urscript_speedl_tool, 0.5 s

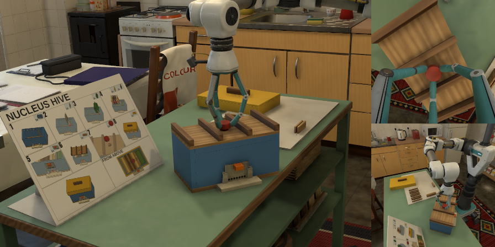R 79 475 1326, 0 100 1, 65 0 76, 30, tips 0 -20 200, 18 11 200, -19 11 199. Base. Camera 631, -2 34 94, 100 5 0

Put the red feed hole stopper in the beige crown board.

speedl(in_tool([0.000, 0.001, 0.009, 0.00, 0.00, 0.00]), a=5)
rq_move(233)
set_thumb([0.000, 0.000, 0.000])
set_index([0.000, 0.000, 0.000])
set_middle([0.000, 0.000, 0.000])
set_base([0.000, 0.000, 0.000])
